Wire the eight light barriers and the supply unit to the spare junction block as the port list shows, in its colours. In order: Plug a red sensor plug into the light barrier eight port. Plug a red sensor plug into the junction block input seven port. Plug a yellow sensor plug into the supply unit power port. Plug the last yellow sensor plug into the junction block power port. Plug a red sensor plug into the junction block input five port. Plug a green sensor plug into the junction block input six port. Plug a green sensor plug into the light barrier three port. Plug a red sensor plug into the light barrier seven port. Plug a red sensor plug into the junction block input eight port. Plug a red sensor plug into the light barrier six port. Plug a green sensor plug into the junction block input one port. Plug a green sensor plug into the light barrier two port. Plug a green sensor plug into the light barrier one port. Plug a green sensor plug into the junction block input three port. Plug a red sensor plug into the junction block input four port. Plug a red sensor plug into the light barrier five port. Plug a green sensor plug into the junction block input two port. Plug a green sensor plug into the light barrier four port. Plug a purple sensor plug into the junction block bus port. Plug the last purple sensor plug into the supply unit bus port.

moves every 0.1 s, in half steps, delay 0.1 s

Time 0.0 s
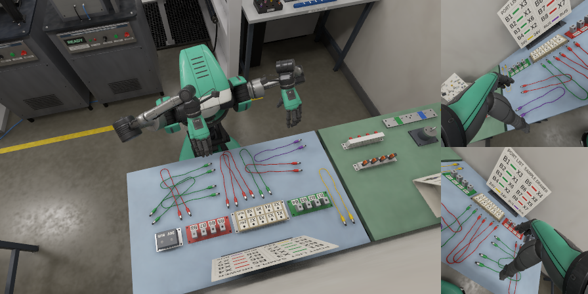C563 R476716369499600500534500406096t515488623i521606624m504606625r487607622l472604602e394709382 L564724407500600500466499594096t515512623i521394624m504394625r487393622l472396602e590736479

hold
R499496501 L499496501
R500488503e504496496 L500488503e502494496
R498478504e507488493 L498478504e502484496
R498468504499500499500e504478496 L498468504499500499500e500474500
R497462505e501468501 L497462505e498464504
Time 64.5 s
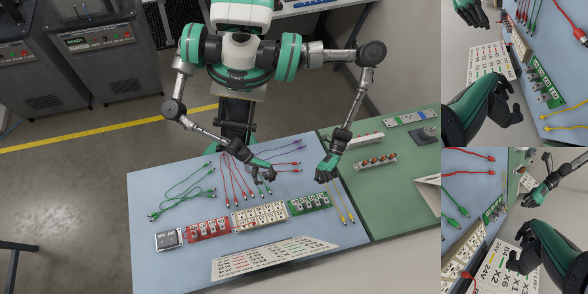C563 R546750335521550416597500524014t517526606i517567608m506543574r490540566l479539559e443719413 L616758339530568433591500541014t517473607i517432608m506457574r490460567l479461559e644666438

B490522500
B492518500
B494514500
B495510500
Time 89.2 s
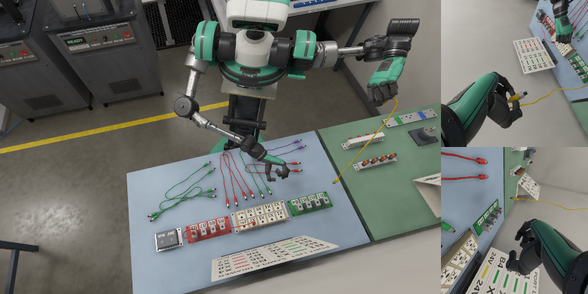C563 R557750338521550416597500524014t517526606i517567608m506543574r490540566l479539559e453719416 L622652365538570440585500553004t519467607i518442608m507455562r490457556l478459551e656674454

hold
hold
B500498500
B501493500
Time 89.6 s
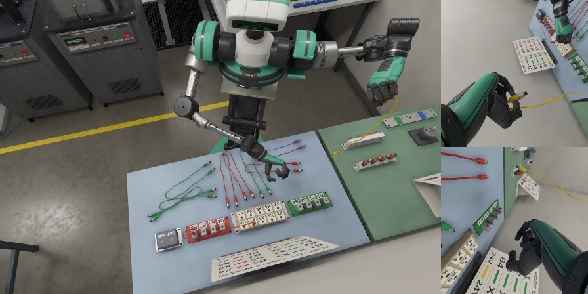C563 R557750338521550416597500524014t517526606i517567608m506543574r490540566l479539559e453719416 L622652365538570440585500553004t519467607i518442608m507455562r490457556l478459551e656674454

B503484500
B504475500
L487496501499500499500 B506467500
B507460500
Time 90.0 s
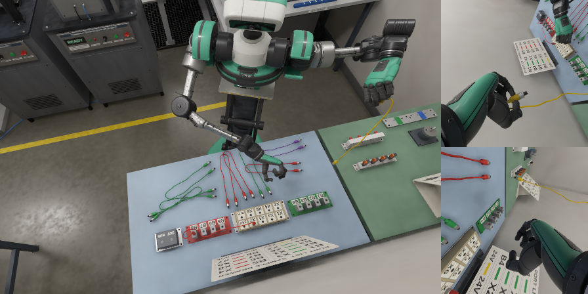C563 R550751338520550416597501524014t517526606i517567608m506543574r490540566l479539559e443719416 L616652365538570440585500553004t519467607i518442608m507455562r490457556l478459551e646675455

B508452500
B509445500
L496498501 B511440501
B511436501
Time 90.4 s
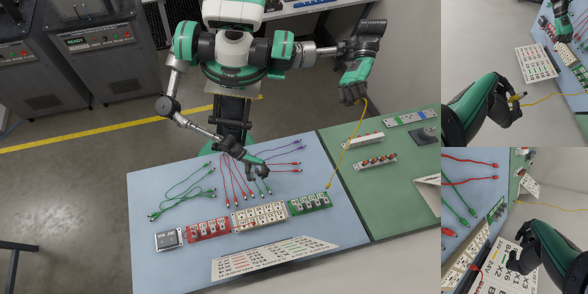C563 R529750338521550416597501524014t517526606i517567608m506543574r490540566l479539559e421719416 L595652366538570439585500553004t519467607i518442608m507455562r490457556l478459551e624675456

B511432500
B512429500
B513427500
B513427500
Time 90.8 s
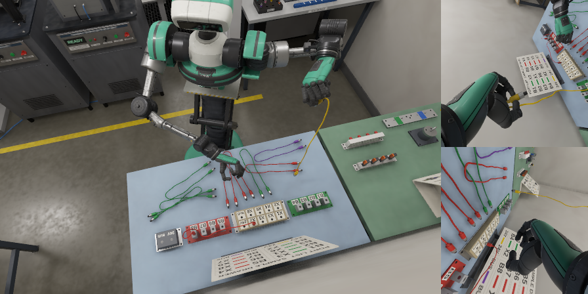C563 R500750339521550416597500524014t517526606i517567608m506543574r490540566l479539559e392719417 L565652366538570439585500553004t519467607i518442608m507455562r490457556l478459551e595675456

B512427500
B512429501
B511432501
B511436500
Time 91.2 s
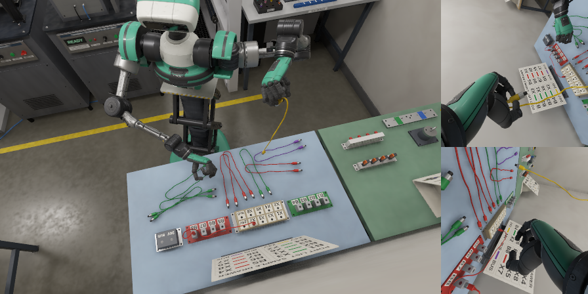C563 R469750340521550416597500524014t517526606i517567608m506543574r490540566l479539559e362719418 L534652367539570439584500554004t519467607i518442608m507455562r490457556l478459551e565675457

B510441500
B510447500
B508453500
B507460500
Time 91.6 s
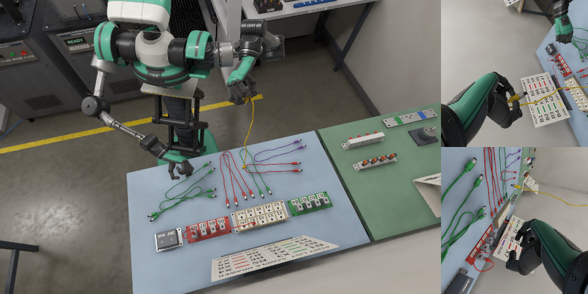C563 R445750340521550416597500524014t517526606i517567608m506543574r490540566l479539559e339719418 L510652368539569439584500553004t519467607i518442608m507455562r490457556l478459551e542675458

B505468500
B504476500
B502485500
B501494500
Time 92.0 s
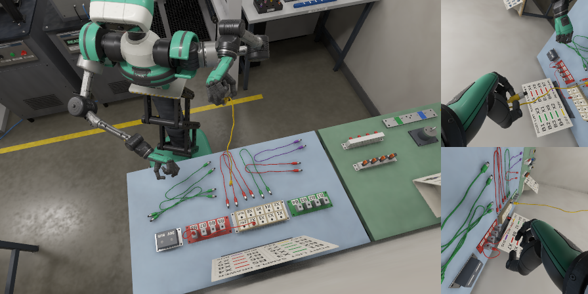C563 R432750341521550416597500524014t517526606i517567608m506543574r490540566l479539559e328719419 L497652368539569439584500554004t519467607i518442608m507455562r490457556l478459551e531675458

hold
hold
hold
hold
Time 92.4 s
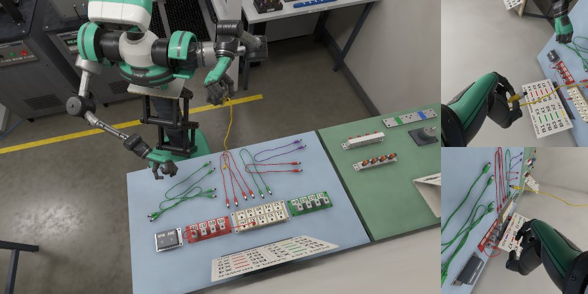C563 R433750341521550416597500524014t517526606i517567608m506543574r490540566l479539559e328719419 L498652368538570439584500554004t519467607i518442608m507455562r490457556l478459551e531675458

hold
hold
hold
hold
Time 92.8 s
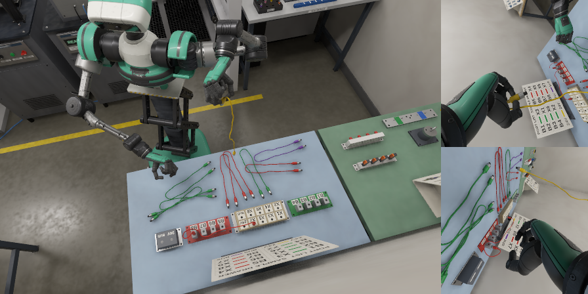C563 R432750341521550416597500524014t517526606i517567608m506543574r490540566l479539559e328719419 L497652368539570439584500553004t519467607i518442608m507455562r490457556l478459551e531675458

hold
hold
hold
hold
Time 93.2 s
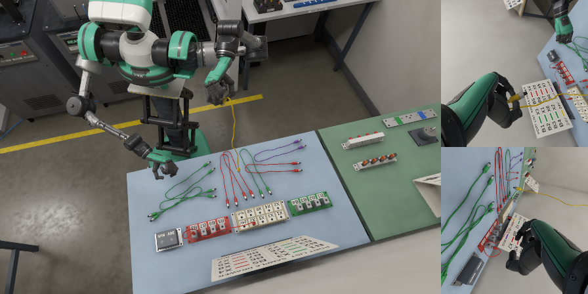C563 R432750341521550416597500524014t517526606i517567608m506543574r490540566l479539559e328719419 L498652368538570439585500553004t519467607i518442608m507455562r490457556l478459551e531675458

hold
hold
hold
hold
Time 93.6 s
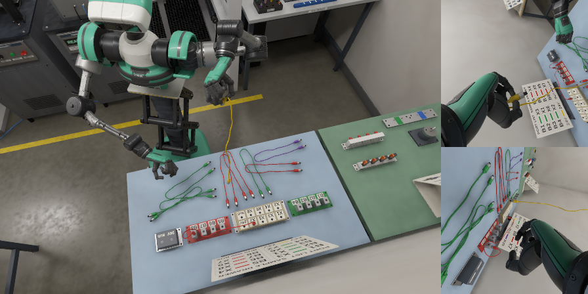C563 R432750341521550416597500524014t517526606i517567608m506543574r490540566l479539559e328719419 L498652368538570439584500553004t519467607i518442608m507455562r490457556l478459551e531675458

R489496491500502500500 L485502498
R477490480500504500500 L468504494
R453484462500506500500 L438508488499498499500
R434480444501508499500 L412510482496498498500
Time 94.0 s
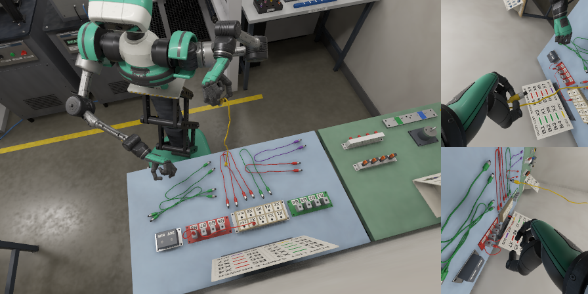C563 R429749338519550416597500523014t517526606i517567608m506543574r490540566l479539559e326717418 L493653367539570440584500554004t519467607i518442608m507455562r490457556l478459551e531674454

R415476429500512497500 L386514478495498497500
R405476421499514499500 L375516475496496498500
R400478415500514500500 L370518474496496498500
R401478414500514500500 L368518473496496498500e439506348
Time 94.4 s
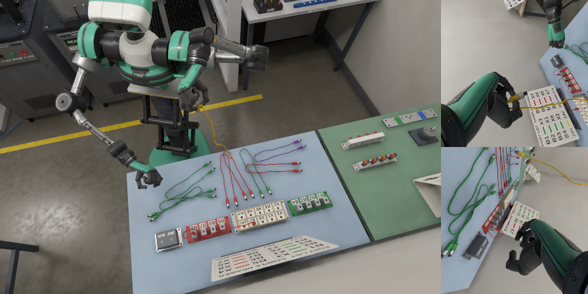C563 R411745323513550414599500514014t517526606i517567608m506543574r490540566l479539559e320707416 L470656363541567439583500556004t519467607i518442608m507455562r490457556l478459551e526675430

R399480414500514500500 L370518474495498497500
R400482418500514500500 L370518477495498497500
R409482426500514500500 L368518478495496497500
R423486438500512500500 L370518477
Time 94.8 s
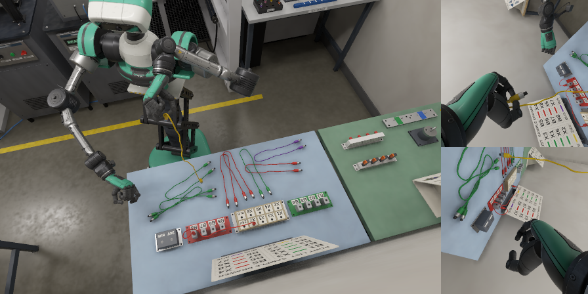C563 R390741305504550414600500504014t517526606i517567608m506543574r490540566l479539559e320703414 L444660357544565438581500558004t519467607i518442608m507455562r490457556l478459551e508674403

R445490453500508500500 L375522477496498496500t501492496i502508495
R465494470500506500500 L386530478495498497500t501491496i502509495
R485496486 L409550479495498497500t501490495i502510494
L439570477495498497500t501489494i502512493e460520479
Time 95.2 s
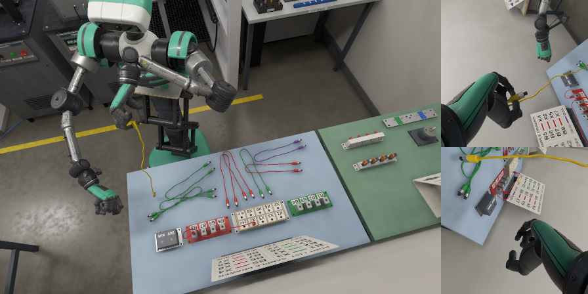C563 R380739296500551414600499499014t517526606i517567608m506543574r490540566l479539559e323704413 L419665352548562437580500560003t519467607i519443608m507455562r490457556l478459551e488672389

R501498501499500501500 L473592467495498497500t501487494e496536496
L501604453496498498500t501487494i502513493e521544508
L519608437496498498500i502513492
L525604424496498498500i501513492
